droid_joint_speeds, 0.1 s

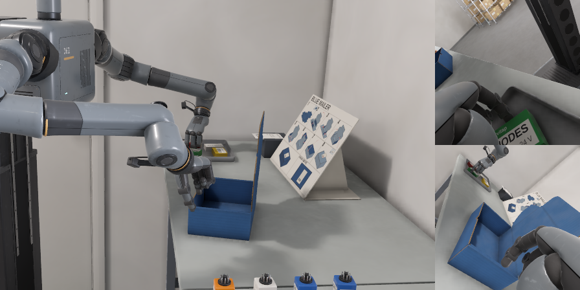R joints 21 76 -29 110 117 -48 -67, 529 -234 148, 21 22 -95, 17 95 26, 32, tips 16 13 123, 26 79 125, 6 44 75, -13 40 67. L joints -8 69 0 77 106 -91 -112, 344 550 26, 1 1 -100, 7 100 1, 29, tips 16 -14 123, 26 -74 125, 6 -44 69, -13 -40 61. Torso joints 747. Base. Camera 757 -1373 600, -16 95 -27, 98 18 5

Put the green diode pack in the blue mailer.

[-0.02, 0.02, 0.02, 0.01, 0.02, 0.00, -0.01, 0.67, 0.000, 0.000, 0.000, 0.000, 0.000, 0.000, 0.000, 0.000, 0.000, 0.000, 0.000, 0.000, -0.29, 0.32, 0.26, 0.35, 0.31, -0.03, 0.20, 0.85, 0.000, 0.000, 0.000, 0.000, 0.000, 0.000, 0.000, 0.000, -0.015, 0.000, -0.005, -0.015, -0.003, 0.000, 0.000, 0.00]
